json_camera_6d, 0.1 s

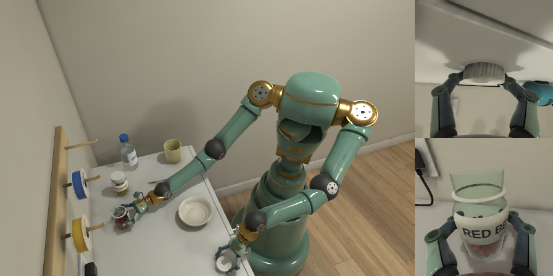R -295 269 903, -79 44 -42, -61 -52 60, 44, tips 0 -31 95, 0 24 97. L 48 389 823, -56 82 14, 62 52 -59, 38, tips 0 25 96, 0 -24 96. Camera 842, 1 -75 -66
{"right": {"position": [-0.295, 0.269, 0.903], "rotation": [-0.046, -0.733, -0.678, -0.607, -0.519, 0.602], "gripper": 0.044, "thumb": [0.000, -0.031, 0.095], "index": [0.000, 0.024, 0.097]}, "left": {"position": [0.048, 0.389, 0.823], "rotation": [0.556, 0.244, 0.794, 0.618, 0.518, -0.592], "gripper": 0.038, "thumb": [0.000, 0.025, 0.096], "index": [0.000, -0.024, 0.096]}}

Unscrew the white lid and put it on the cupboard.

{"right": {"position": [-0.295, 0.270, 0.904], "rotation": [-0.047, -0.733, -0.679, -0.608, -0.518, 0.601], "gripper": 0.030, "thumb": [0.000, 0.004, 0.083], "index": [0.000, -0.020, 0.063]}, "left": {"position": [0.048, 0.390, 0.824], "rotation": [0.555, 0.242, 0.796, 0.620, 0.517, -0.590], "gripper": 0.023, "thumb": [0.000, -0.009, 0.079], "index": [0.000, 0.020, 0.064]}}
